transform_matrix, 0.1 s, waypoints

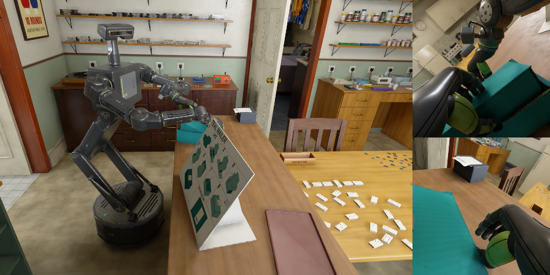R 625 6 921, -12 35 -93, 70 69 17, 21, tips 15 29 124, 21 65 125, 4 65 125, -13 65 122, -28 67 109. L 481 3 986, 37 -6 -93, -91 16 -37, 52, tips 16 -13 125, 21 -79 126, 3 -80 125, -13 -74 122, -27 -75 109. Base. Camera 927 -1284 1538, -23 87 -44, 96 27 3
right matrix: -0.704 0.700 -0.122 0.625 0.629 0.693 0.352 0.006 0.331 0.171 -0.928 0.921; gripper: 0.021; thumb: 0.015 0.029 0.124; index: 0.021 0.065 0.125; middle: 0.004 0.065 0.125; ring: -0.013 0.065 0.122; little: -0.028 0.067 0.109
left matrix: -0.169 -0.915 0.368 0.481 -0.986 0.156 -0.065 0.003 0.002 -0.373 -0.928 0.986; gripper: 0.052; thumb: 0.016 -0.013 0.125; index: 0.021 -0.079 0.126; middle: 0.003 -0.080 0.125; ring: -0.013 -0.074 0.122; little: -0.027 -0.075 0.109
base: 0.000 0.000 0.000

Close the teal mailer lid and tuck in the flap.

right matrix: -0.702 0.702 -0.117 0.625 0.630 0.690 0.356 0.006 0.331 0.176 -0.927 0.924; gripper: 0.022; thumb: 0.016 0.029 0.124
left matrix: -0.169 -0.918 0.358 0.480 -0.986 0.157 -0.062 0.004 0.001 -0.363 -0.932 0.982; gripper: 0.036; thumb: 0.016 -0.017 0.125; index: 0.021 -0.077 0.126; middle: 0.004 -0.077 0.125; ring: -0.013 -0.073 0.122
base: 0.000 -0.001 0.000
